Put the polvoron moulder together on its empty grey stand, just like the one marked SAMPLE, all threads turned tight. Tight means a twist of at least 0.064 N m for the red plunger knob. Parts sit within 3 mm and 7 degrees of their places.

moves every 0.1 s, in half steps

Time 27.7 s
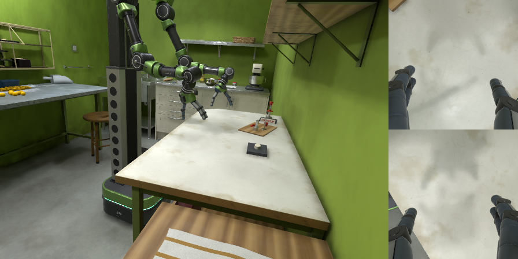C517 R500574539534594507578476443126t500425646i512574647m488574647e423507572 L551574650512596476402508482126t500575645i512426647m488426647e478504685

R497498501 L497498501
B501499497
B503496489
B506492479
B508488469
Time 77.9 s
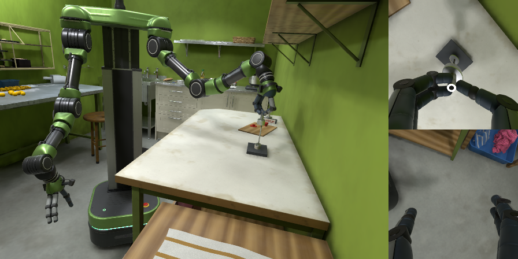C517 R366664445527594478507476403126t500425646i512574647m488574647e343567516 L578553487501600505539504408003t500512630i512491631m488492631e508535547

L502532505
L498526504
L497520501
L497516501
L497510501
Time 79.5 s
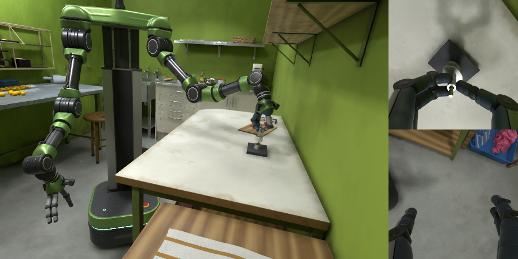C517 R366664445527594478507476403126t500425646i512574647m488574647e343567516 L578574488501600505539504408003t500512630i512491631m488492631e504542550

L497548501
L497536501
L496528500
L495522502
L496518503m500501499
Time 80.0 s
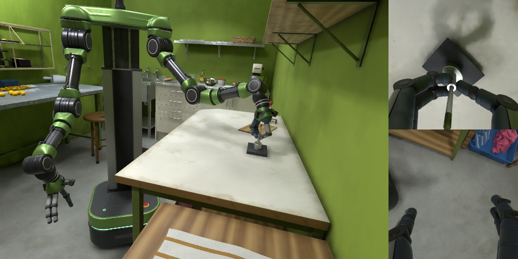C517 R366664445527594478507476403126t500425646i512574647m488574647e343567516 L578581487501600505539504408003t500512630i512491631m488492631e502544551

Lt500501499i500498499m500497499
Lt500506500i500492500m500491500
L497500501t500509500i500489500m500488500
Lt500508500i500490500m500489500
Lt500505500m500494500
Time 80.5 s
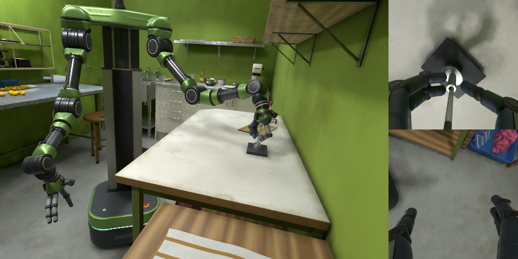C517 R366664445527594478507476403126t500425646i512574647m488574647e343567516 L578583488501600505539504408023t500521629i512481630m488481630e502545551

hold
hold
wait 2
L497468501t500509500i500492500m500491500
L497436501t500512501i500489501m500488501
L499400502
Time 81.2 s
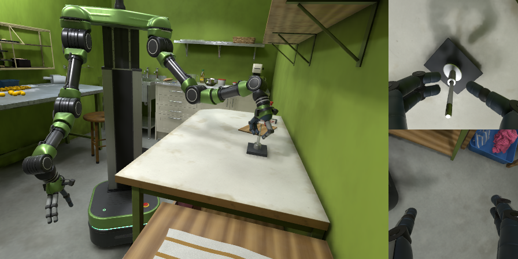C517 R366664445527594478507476403126t500425646i512574647m488574647e343567516 L578577487501600505539504408042t500531630i512471631m488471631e503544551

L498384508
L501388530499502493500
L502408559499504484500
L506448592499504475500
L505484616497506470500
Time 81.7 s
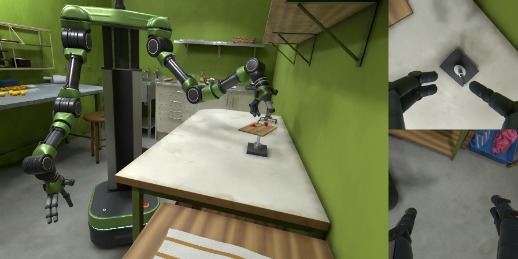C517 R366664445527594478507476403126t500425646i512574647m488574647e343567516 L579558498512599504537499407049t500534630i512468631m488468631e504544553

L507512629497506465500
L507524633497508465500
L507530633499508466500
L507534633500506469500
L508536631499506470500
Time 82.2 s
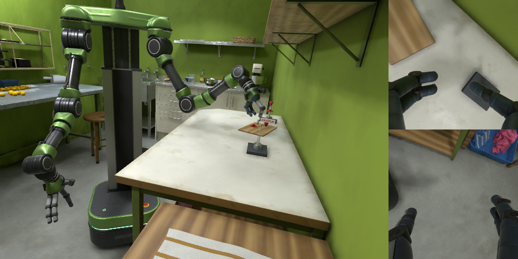C517 R366664445527594478507476403126t500425646i512574647m488574647e343567516 L582563523534594501531490406049t500534630i512468631m488468631e493561570

L508536631499506475500
L509536630500506478500
L511538631500506482500
L511538631501506485500
L511540631502506487500
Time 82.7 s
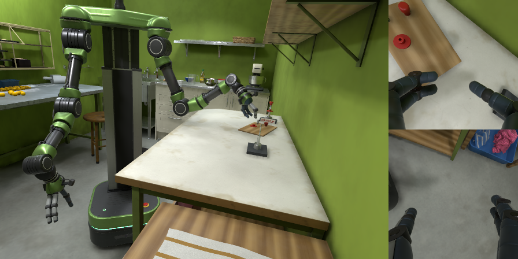C517 R366664445527594478507476403126t500425646i512574647m488574647e343567516 L585572553549587498524484404049t500534630i512468631m488468631e482570585

L511540631503506490500
L510542628504506493500
L511540626
L510540619504504497500
L509532603504504497500
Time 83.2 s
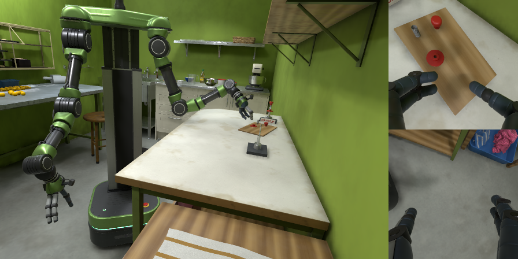C517 R366664445527594478507476403126t500425646i512574647m488574647e343567516 L588581579552585498519485403049t500534630i512468631m488468631e477573595

L506526581
L502516550
hold
L498500508502500501500
hold
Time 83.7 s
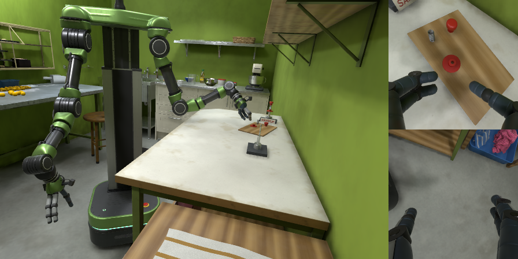C517 R366664445527594478507476403126t500425646i512574647m488574647e343567516 L589584587553585498518486403049t500534630i512468631m488468631e477573598

hold
hold
L507500504499500511500
L516502504500500522500
L524502505501500534500
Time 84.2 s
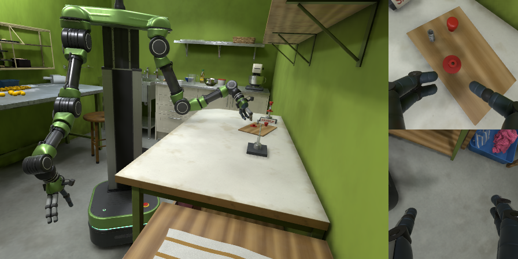C517 R366664445527594478507476403126t500425646i512574647m488574647e343567516 L590584587546589498519488403049t500534630i512468631m488468631e481571598

L529504505502500541500
L530504506502500546500
L530504508502500546500
L530506508502500546500
L528512507503500544500
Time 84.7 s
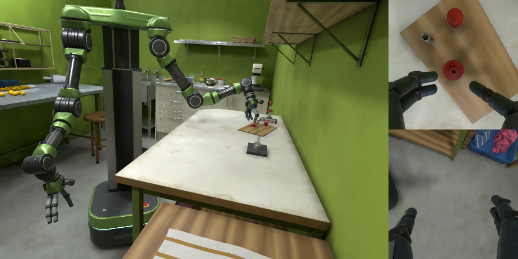C517 R366664445527594478507476403126t500425646i512574647m488574647e343567516 L596587589515599500522496402049t500534630i512468631m488468631e500560599

L522526504502500537500
L514536503501500525500
L505540503
L499534502
L499522502
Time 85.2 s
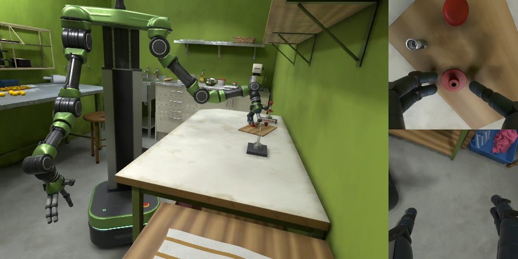C517 R366664445527594478507476403126t500425646i512574647m488574647e343567516 L599594589500600500522500402049t500534630i512468631m488468631e510552600

hold
L497502501500500500500
hold
hold
Lt500495499i500504499m500505499
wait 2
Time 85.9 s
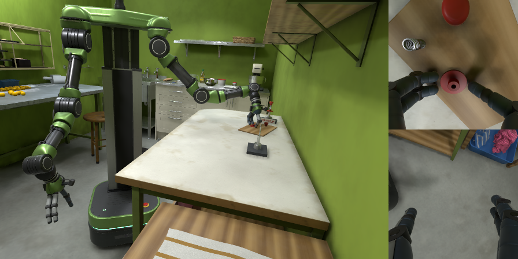C517 R366664445527594478507476403126t500425646i512574647m488574647e343567516 L599595589500600500522500402043t500530629i512471631m488471631e509552600

Lt500495500i500505500m500505500
Li500505500m500505500
Lt500496500i500505500m500505500
Lt500496500i500505500m500505500
Lt500500501i500505500m500505500
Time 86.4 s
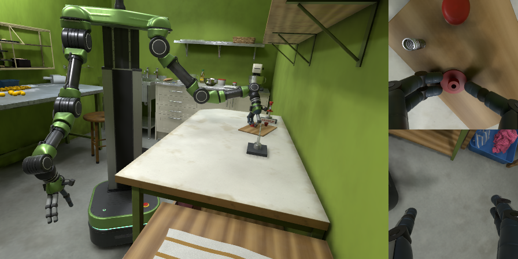C517 R366664445527594478507476403126t500425646i512574647m488574647e343567516 L599595589500600500522500402033t500526629i512476631m488476631e509552600

Lt500499500i500501500m500501500
Lt500498499i500501499m500501499
hold
Lt500496499i500502499m500502499
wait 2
L499480502
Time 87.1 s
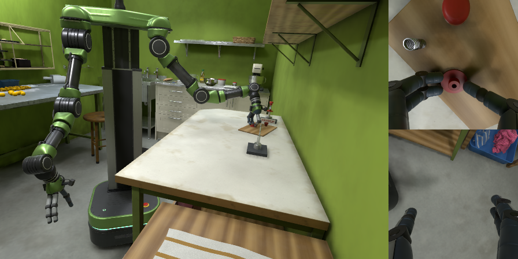C517 R366664445527594478507476403126t500425646i512574647m488574647e343567516 L599595589500600500522500402030t500524629i512477630m488477631e509552600

L499458497
L496428485
L491408464
L483406436
L477414412
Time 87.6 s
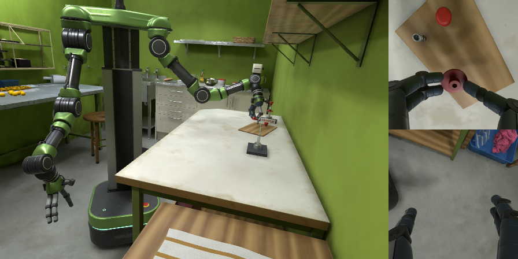C517 R366664445527594478507476403126t500425646i512574647m488574647e343567516 L597580582501600500522500402029t500524629i512477630m488478631e511551597

L472428395500502500500
L470438385
L470444380
L468448379
L469450378
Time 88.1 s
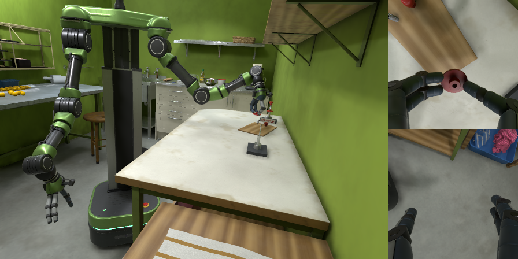C517 R366664445527594478507476403126t500425646i512574647m488574647e343567516 L592567557501600501521501402029t500524629i512477630m488478631e511550586

L468454377
L468458375
L468462375
L468468372498502499500
L468472372
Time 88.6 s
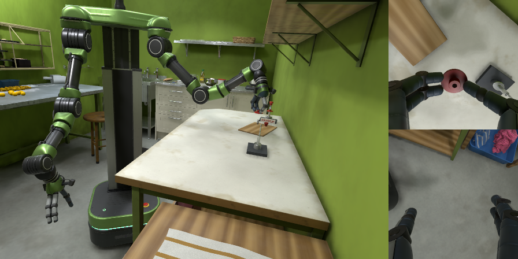C517 R366664445527594478507476403126t500425646i512574647m488574647e343567516 L585560530501600501521500402029t500524629i512477630m488478631e511547573

L466476371
L467480369
L467484369
L468488372
L468492381
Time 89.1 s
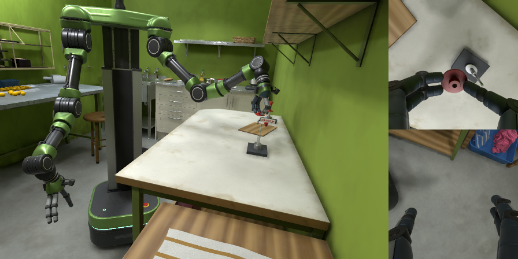C517 R366664445527594478507476403126t500425646i512574647m488574647e343567516 L579557503500600501520500402029t500524629i512477630m488478631e509543559

L472494395
L477496417
L482496437
L488498465
L495498484
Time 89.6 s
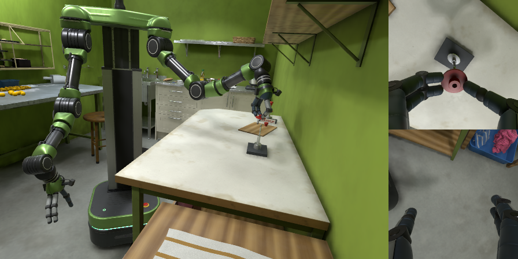C517 R366664445527594478507476403126t500425646i512574647m488574647e343567516 L575556488501600500520500402029t500524629i512477630m488478631e507538550

hold
hold
hold
L501508503499502497500
L505518507497502496500
L507526508495500497500
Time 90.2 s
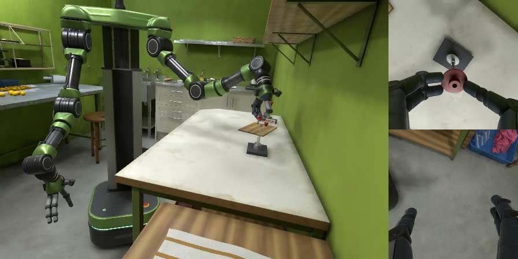C517 R366664445527594478507476403126t500425646i512574647m488574647e343567516 L576558487502600500520499402029t500524629i512477630m488478631e507539550

L507528508495500497500
L505528507
L503526504
L499522502
L497518501
